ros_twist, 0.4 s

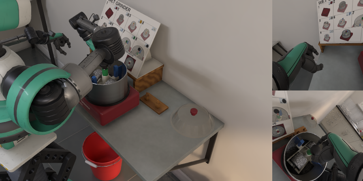R 483 7 269, 0 0 -100, 14 -99 0, 30, tips 16 15 124, 16 75 126, 6 45 63, -10 42 56, -22 42 51. L 527 321 195, 31 -29 -91, -92 -33 -20, 24, tips 15 -20 124, 15 -74 125, 6 -43 74, -10 -41 66, -21 -39 60. Base. Camera -284 -747 1050, 60 45 -67, 60 -80 0

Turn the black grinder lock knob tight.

right_twist: {linear: {x: 0.000, y: -0.001, z: -0.002}, angular: {x: 0.00, y: 0.01, z: 2.06}}
right_gripper: {position: 0.035}
right_thumb: {thumb_x: -0.002, thumb_y: -0.002, thumb_z: 0.000}
right_index: {index_x: -0.003, index_y: 0.011, index_z: 0.000}
right_middle: {middle_x: 0.000, middle_y: -0.001, middle_z: 0.018}
right_ring: {ring_x: 0.002, ring_y: 0.000, ring_z: 0.013}
right_little: {little_x: 0.001, little_y: -0.005, little_z: 0.017}
left_twist: {linear: {x: 0.000, y: 0.000, z: 0.000}, angular: {x: 0.00, y: 0.00, z: 0.00}}
left_gripper: {position: 0.024}
left_thumb: {thumb_x: 0.000, thumb_y: 0.000, thumb_z: 0.000}
left_index: {index_x: 0.000, index_y: 0.000, index_z: 0.000}
left_middle: {middle_x: 0.000, middle_y: 0.000, middle_z: 0.000}
left_ring: {ring_x: 0.000, ring_y: 0.000, ring_z: 0.000}
left_little: {little_x: 0.000, little_y: 0.000, little_z: 0.000}
cmd_vel: {linear: {x: 0.000, y: 0.000}, angular: {z: 0.000}}
